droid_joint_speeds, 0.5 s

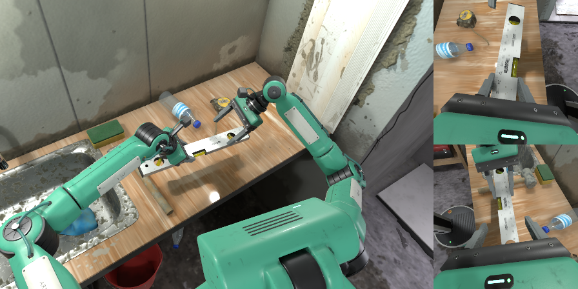R joints 30 54 -7 107 96 -92 125, 554 -336 1093, 20 66 -73, 98 -12 16, 85. L joints 80 6 -85 84 -94 55 -24, 579 -212 1033, 5 -62 -78, -98 12 -15, 50. Torso joints 691. Camera 38 177 1925, 45 -43 -78, -59 -80 10

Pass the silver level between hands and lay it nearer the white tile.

[-0.04, -0.14, -0.15, 0.02, -0.19, 0.13, 0.01, 0.23, 0.00, 0.00, 0.00, 0.00, 0.00, 0.00, 0.00, 0.64, 0.000]
